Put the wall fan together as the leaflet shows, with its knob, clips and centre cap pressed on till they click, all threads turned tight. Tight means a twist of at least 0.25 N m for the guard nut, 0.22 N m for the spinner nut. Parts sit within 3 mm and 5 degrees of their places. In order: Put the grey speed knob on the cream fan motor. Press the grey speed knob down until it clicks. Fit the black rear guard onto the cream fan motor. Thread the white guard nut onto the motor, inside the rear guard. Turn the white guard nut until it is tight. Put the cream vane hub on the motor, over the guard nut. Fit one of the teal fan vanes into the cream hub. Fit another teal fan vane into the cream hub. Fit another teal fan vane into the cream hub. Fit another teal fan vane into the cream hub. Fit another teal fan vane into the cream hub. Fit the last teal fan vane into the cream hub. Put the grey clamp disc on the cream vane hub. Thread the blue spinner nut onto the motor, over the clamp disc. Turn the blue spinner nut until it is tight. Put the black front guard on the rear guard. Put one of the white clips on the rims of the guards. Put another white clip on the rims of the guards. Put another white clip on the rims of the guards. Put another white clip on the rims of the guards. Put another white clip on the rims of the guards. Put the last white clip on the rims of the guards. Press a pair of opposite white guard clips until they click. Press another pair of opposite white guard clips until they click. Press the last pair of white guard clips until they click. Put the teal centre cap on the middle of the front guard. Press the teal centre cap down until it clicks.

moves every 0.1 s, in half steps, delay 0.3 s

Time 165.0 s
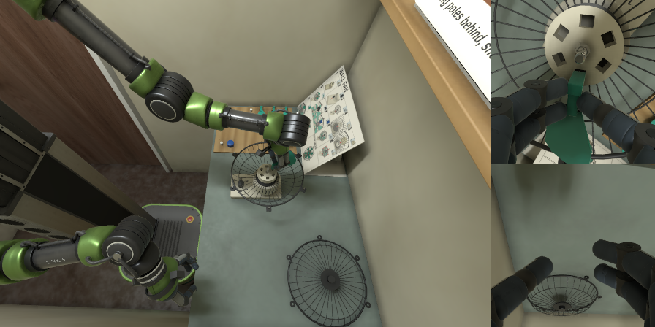C559 R462666261534594506482501598034t500474646i512525646m488525647e355615262 L528672355510599490448514584006t500512645i512489646m488488646e447603365

L497504501
L497506501
L497506501
L497508501
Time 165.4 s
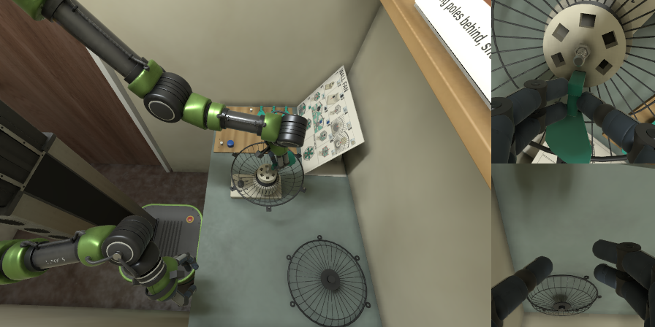C559 R462666261534594506482501598034t500474646i512525646m488525647e355615262 L528673355511599490448515584006t500512645i512489646m488488646e447603365

L497510501
L497512501
L497512501
hold
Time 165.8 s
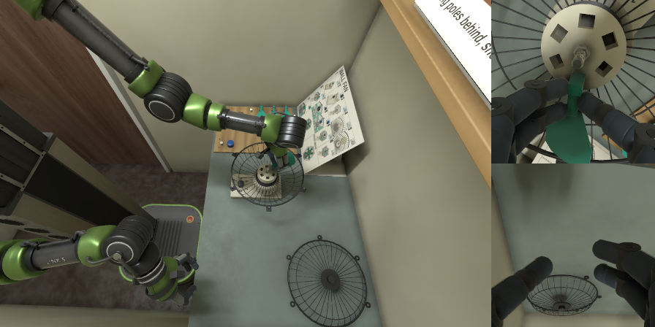C559 R462666261534594506482501598034t500474646i512525646m488525647e355615262 L528674355511599490448514584006t500512645i512489646m488488646e447603365

L499504502
hold
hold
hold
